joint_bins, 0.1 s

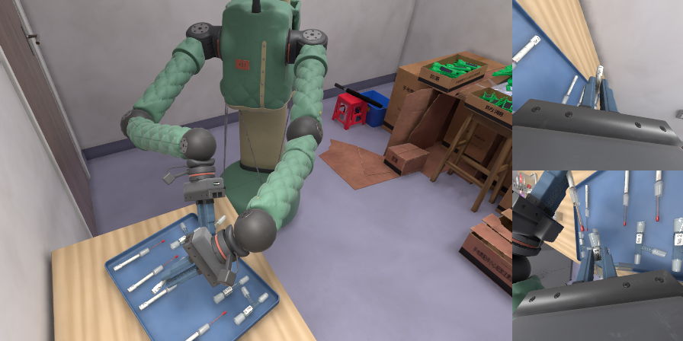R joints 73 14 -57 77 -137 75 85, 1039 66 130, 64 25 -73, -34 -76 -56, 14. L joints 78 4 -29 29 -98 65 3, 1192 32 142, 40 -80 -45, -22 -56 80, 10. Torso joints 522. Camera 1546 285 762, -76 -15 -64, -19 98 0

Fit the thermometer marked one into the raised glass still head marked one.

127 129 130 130 130 124 127 1 126 128 127 132 128 127 130 1 128
